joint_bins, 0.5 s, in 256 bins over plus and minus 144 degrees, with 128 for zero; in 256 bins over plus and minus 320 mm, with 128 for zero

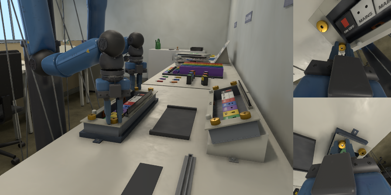R joints 10 0 110 0 -110 41, 424 -275 868, 0 0 -100, -77 -64 0, 23. L joints -19 -16 126 0 -110 -23, 312 137 868, 0 0 -100, -67 -74 0, 24. Torso joints 713. Base. Camera 751 -838 1118, -35 90 -27, 93 37 2

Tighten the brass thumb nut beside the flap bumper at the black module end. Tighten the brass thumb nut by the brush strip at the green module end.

128 128 128 128 128 176 42 128 128 128 128 128 79 43 128 128 128 128
